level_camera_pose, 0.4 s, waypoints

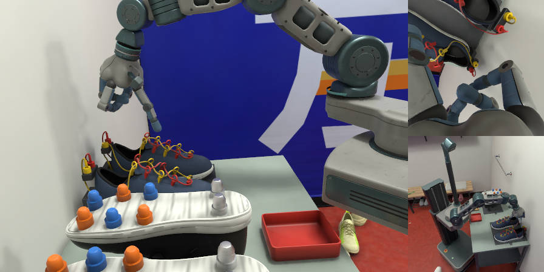R -254 215 794, -39 91 11, -89 -41 22, 83, tips 0 -125 136, 6 0 129, 0 -23 98, -7 0 129. Base. Camera 433, -2 34 94, 100 7 0
R436554448461591511411459522083t500500500i500500500m500500500r500500500 B500500500

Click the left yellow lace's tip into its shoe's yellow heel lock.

R446557446484598508405486473083t500500499i492500494r508500493
